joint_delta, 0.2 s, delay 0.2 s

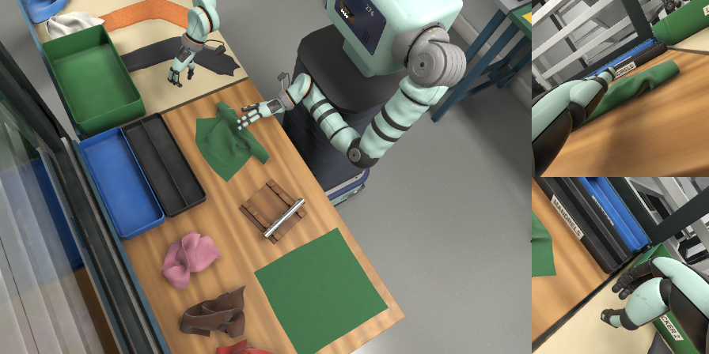R joints 78 64 -96 108 53 -51 90, 511 -206 899, 0 0 -100, 98 21 0, 26, tips 13 20 105, 18 58 105, 3 58 106. L joints 30 14 -82 99 -5 -106 145, 357 -40 796, 47 -22 -85, -87 -25 -42, 25, tips 47 -87 63, 23 -121 81, 4 -129 86. Torso joints 293. Base. Camera 751 552 1938, -27 -31 -91, -87 49 8

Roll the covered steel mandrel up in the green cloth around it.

R499496500524499409629511t500494500i500506500m500506500 L499498493480491515509500t499500500i500500500m500500500 B500500500
